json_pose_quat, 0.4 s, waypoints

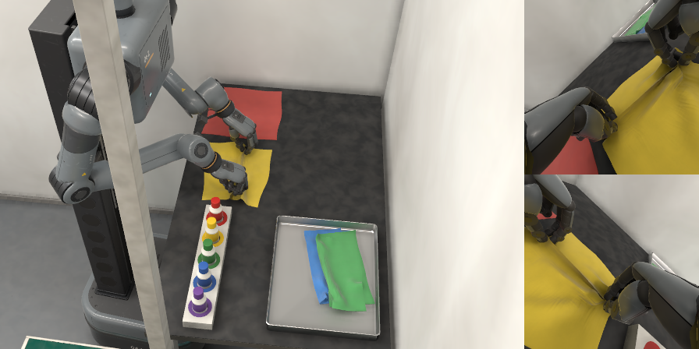R 321 7 30, 0 0 -100, 97 25 0, 0, tips 18 39 122, 24 55 125, 6 53 124, -14 43 56. L 304 187 25, 1 -1 -100, -100 9 -1, 0, tips 18 -49 122, 25 -64 123, 6 -58 124, -13 -41 58. Base. Camera 650 -1233 1492, -13 66 -74, 98 22 2
{"right": {"position": [0.321, 0.007, 0.030], "rotation": [0.001, 0.613, 0.790, 0.002], "gripper": 0.000, "thumb": [0.018, 0.039, 0.122], "index": [0.024, 0.055, 0.125], "middle": [0.006, 0.053, 0.124], "ring": [-0.014, 0.043, 0.056]}, "left": {"position": [0.304, 0.187, 0.025], "rotation": [0.001, 0.676, -0.737, 0.006], "gripper": 0.000, "thumb": [0.018, -0.049, 0.122], "index": [0.025, -0.064, 0.123], "middle": [0.006, -0.058, 0.124], "ring": [-0.013, -0.041, 0.058]}, "base": [0.000, 0.000, 0.000]}

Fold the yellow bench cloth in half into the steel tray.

{"right": {"position": [0.337, 0.008, 0.057], "thumb": [0.020, 0.062, 0.112], "index": [0.023, 0.038, 0.118], "middle": [0.006, 0.042, 0.118], "ring": [-0.013, 0.042, 0.056]}, "left": {"position": [0.319, 0.189, 0.054], "thumb": [0.021, -0.070, 0.111], "index": [0.025, -0.057, 0.121], "middle": [0.006, -0.046, 0.118], "ring": [-0.013, -0.042, 0.057]}}
